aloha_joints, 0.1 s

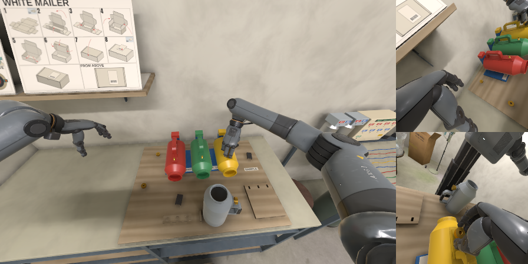R joints 63 49 -60 72 112 -99 -109, 563 -207 198, 1 -1 -100, -81 59 -2, 24, tips 17 27 123, 26 69 125, 6 66 125, -13 41 67. L joints 5 86 0 118 86 -60 5, 539 366 337, 0 0 -100, -91 42 0, 87, tips 17 5 123, 28 -98 125, 6 -99 125, -17 -99 121. Torso joints 781. Base. Head -5 41. Camera 135 -5 724, 75 -7 -66, -9 -100 0
[0.093, 1.504, 0.008, 2.059, 1.497, -1.043, 0.091, 0.91, 0.017, 0.005, 0.123, 0.028, -0.098, 0.125, 0.006, -0.099, 0.125, -0.017, -0.099, 0.121, 1.105, 0.848, -1.054, 1.252, 1.957, -1.731, -1.900, 0.25, 0.017, 0.027, 0.123, 0.026, 0.069, 0.125, 0.006, 0.066, 0.125, -0.013, 0.041, 0.067, 0.781, 0.000, 0.000, 0.000, -0.086, 0.721]

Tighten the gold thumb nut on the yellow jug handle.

[0.093, 1.505, 0.010, 2.062, 1.497, -1.043, 0.093, 0.91, 0.017, 0.006, 0.124, 0.028, -0.099, 0.125, 0.006, -0.098, 0.125, -0.017, -0.099, 0.121, 1.080, 0.919, -1.053, 1.317, 2.006, -1.614, -1.742, 0.22, 0.017, 0.031, 0.123, 0.025, 0.069, 0.125, 0.006, 0.068, 0.124, -0.013, 0.041, 0.067, 0.781, 0.000, 0.000, 0.000, -0.085, 0.721]
